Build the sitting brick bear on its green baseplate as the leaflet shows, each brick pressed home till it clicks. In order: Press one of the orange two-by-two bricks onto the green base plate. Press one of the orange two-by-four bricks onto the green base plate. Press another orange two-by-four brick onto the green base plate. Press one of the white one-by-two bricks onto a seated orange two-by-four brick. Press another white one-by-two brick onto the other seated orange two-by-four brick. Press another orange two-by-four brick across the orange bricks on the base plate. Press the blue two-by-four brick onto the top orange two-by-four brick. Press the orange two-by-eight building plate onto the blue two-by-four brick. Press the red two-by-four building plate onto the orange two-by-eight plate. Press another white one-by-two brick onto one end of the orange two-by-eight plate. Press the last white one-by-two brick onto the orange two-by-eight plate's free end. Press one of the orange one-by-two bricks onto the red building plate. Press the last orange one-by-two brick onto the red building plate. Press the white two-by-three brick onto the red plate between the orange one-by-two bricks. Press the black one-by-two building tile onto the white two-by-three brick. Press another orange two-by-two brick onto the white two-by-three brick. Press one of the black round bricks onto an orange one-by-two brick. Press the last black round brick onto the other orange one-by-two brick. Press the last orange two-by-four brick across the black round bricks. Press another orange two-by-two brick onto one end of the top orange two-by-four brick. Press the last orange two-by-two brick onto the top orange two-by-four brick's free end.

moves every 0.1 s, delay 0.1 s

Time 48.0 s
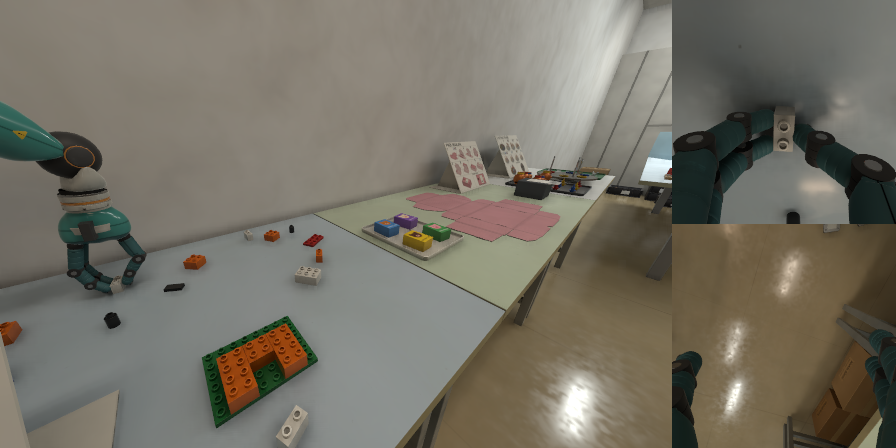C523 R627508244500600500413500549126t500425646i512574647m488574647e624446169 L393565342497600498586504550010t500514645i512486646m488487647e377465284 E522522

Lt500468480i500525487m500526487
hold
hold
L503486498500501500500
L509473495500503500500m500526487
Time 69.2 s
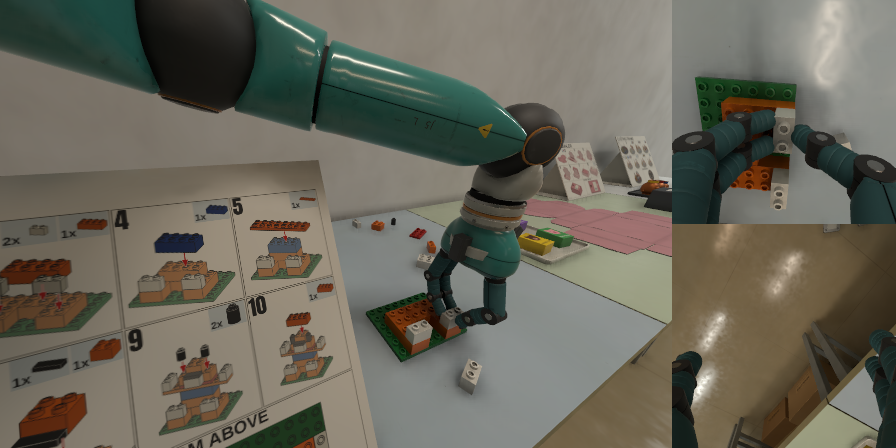C523 R627508244500600500413500549126t500425646i512574647m488574647e624446169 L545558314497600505541506409011t500514645i512486646m488486647e474482302 E522522

hold
L500499500
L499489501
L499480501t500497501i500504500m500504500
L499485502500500499500m500505500
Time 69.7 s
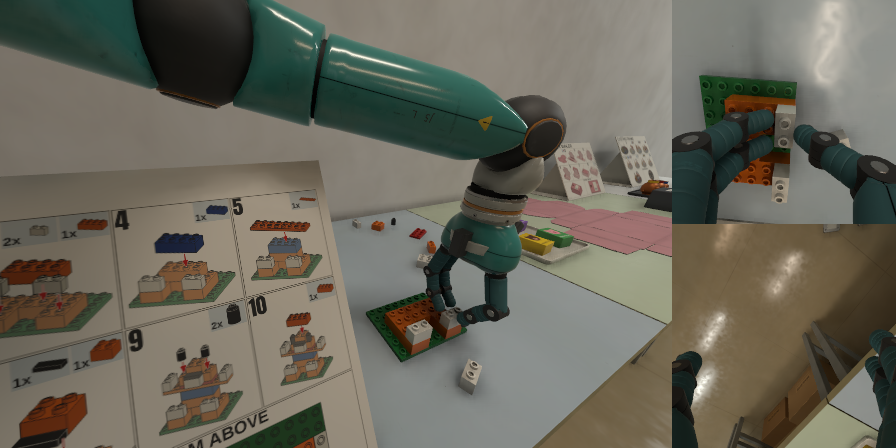C523 R627508244500600500413500549126t500425646i512574647m488574647e624446169 L544554315497600505541506409014t500516645i512485646m488484647e473480303 E522522

Lt500496500i500505500m500505500
L500501501499500500500t500495500i500505500m500505500
Lt500495500i500505500m500505500
Lt500495500i500505500m500505500
Lt500495500i500505500m500505500
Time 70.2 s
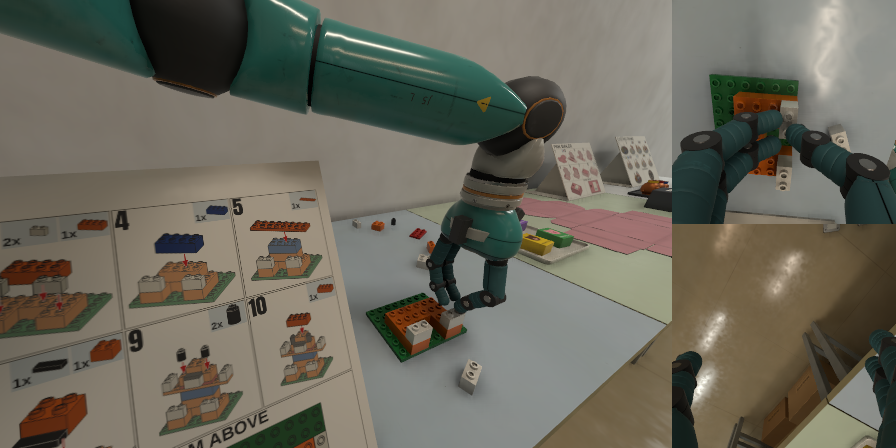C523 R627508244500600500413500549126t500425646i512574647m488574647e624446169 L544553315498600505541505409001t500509646i512491647m488491647e473479303 E522522

Lt500494497i500504498m500505498
Lt500482490i500514493m500515493
Lt500472481i500522487m500523487
L500503500t500478487i500517491m500518491
L500505500t500486492i500511495m500511494
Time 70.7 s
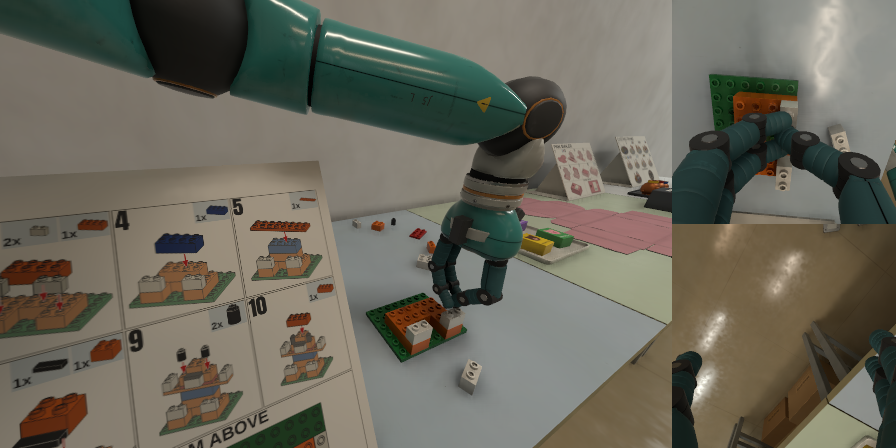C523 R627508244500600500413500549126t500425646i512574647m488574647e624446169 L544553315498600505541505409000t500500642i512498644m488499645e473479303 E522522

L499506500t500494497i500506498m500505498
L499505499t500500499i500501500m500501500
L500506499t500504501i500498501m500498501
L500508500
Lt500496498i500503499m500502499
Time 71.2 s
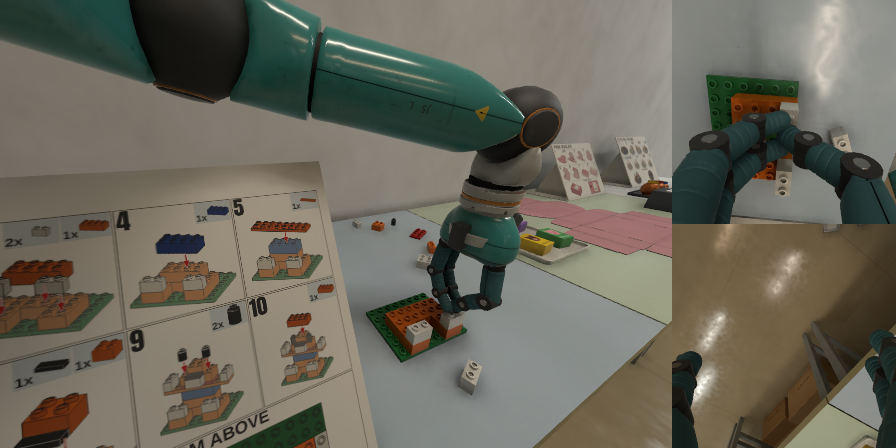C523 R627508244500600500413500549126t500425646i512574647m488574647e625446170 L544555315498600505541505409000t500503643i512496646m488498645e473481303 E522522

Lt500485491i500513493m500511494
Lt500475482i500521487m500520488
Lt500475482i500522486m500521488
Lt500477484i500520488m500519490
L500503498i500519489m500516492
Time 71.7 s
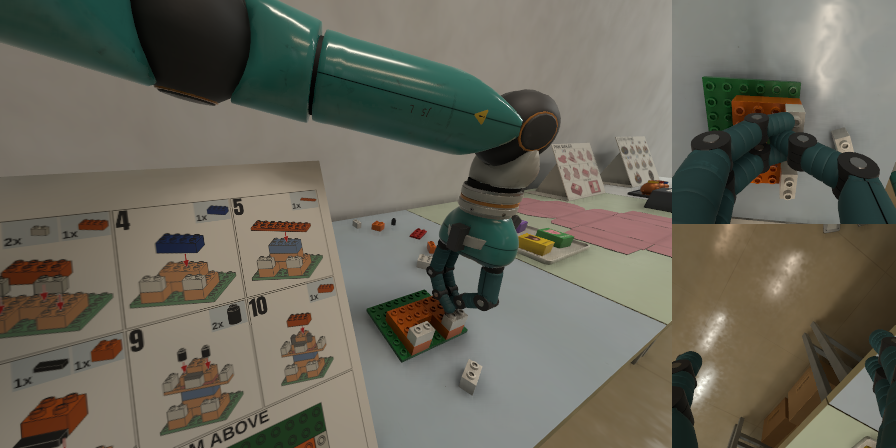C523 R627508244500600500413500549126t500425646i512574647m488574647e625446170 L544555315498600505541505409000t500497640i512500643m488504640e473481303 E522522

L500499499t500480486m500513494
L500489500t500483489i500516491m500510495
L500476500t500485491i500514493m500509496
L500476500t500484489i500515492m500510494
L500489500t500486491i500513493m500508496
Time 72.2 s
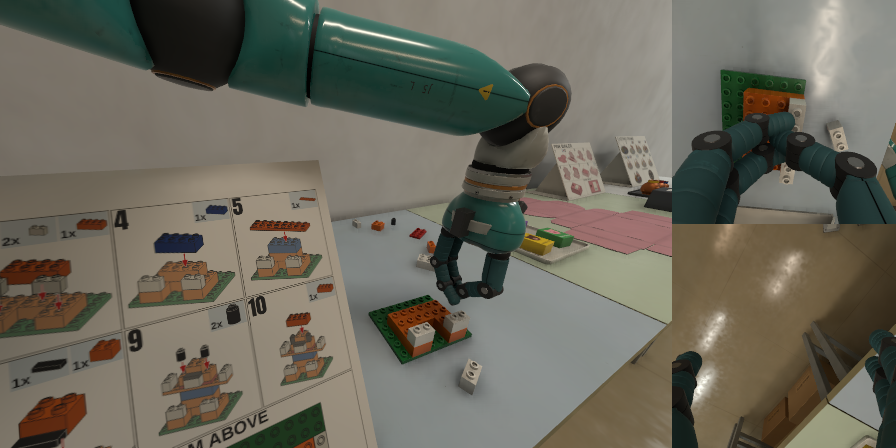C523 R627508244500600500413500549126t500425646i512574647m488574647e624446169 L544548315498600505541505409000t500497641i512500644m488505641e472477304 E522522

Lt500491495i500509496m500504499
Lt500497498i500504499m500499501
Lt500502501i500499501m500495503
L491500504t500506501i500496501m500492503
L476500511500499500500t500518503i500485502m500480504
L462501518500497500500t500531503i500477502m500473504
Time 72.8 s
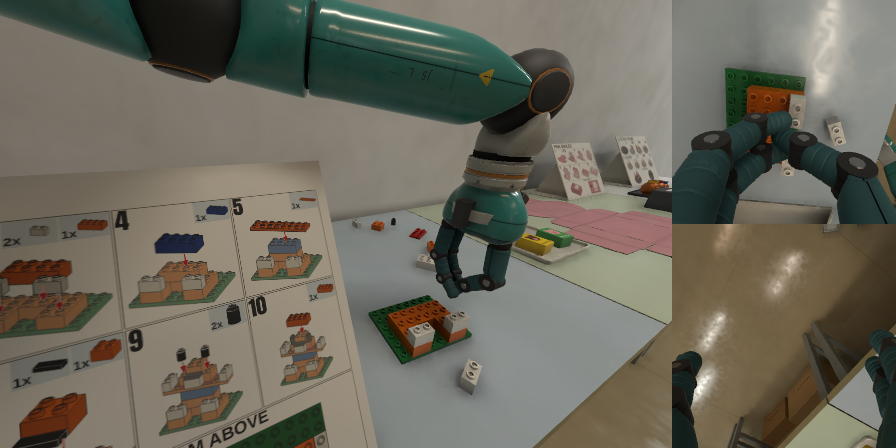C523 R627508244500600500413500549126t500425646i512574647m488574647e624446169 L541547316498600505541505409000t500500641i512497645m488502643e467476306 E522522

L454501522499496500500t500533504i500472502m500466505
L451500523499496500500
L449500523500495500500
L450501523500495500500
L449501523499494500500t500500501i500499500m500499500
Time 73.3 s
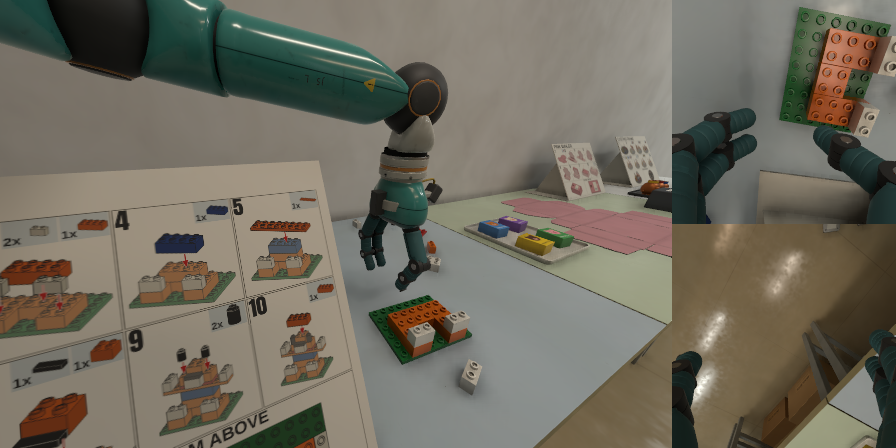C523 R627508244500600500413500549126t500425646i512574647m488574647e624446169 L516547328498600505548505412047t500533645i512469647m488469647e442474311 E522522

L449500523499494500500
L449501524500494501500i500501500e461492498
L450501524500493501500
L450500524500493500500
L450500523500493500500t500499500i500501499m500501499
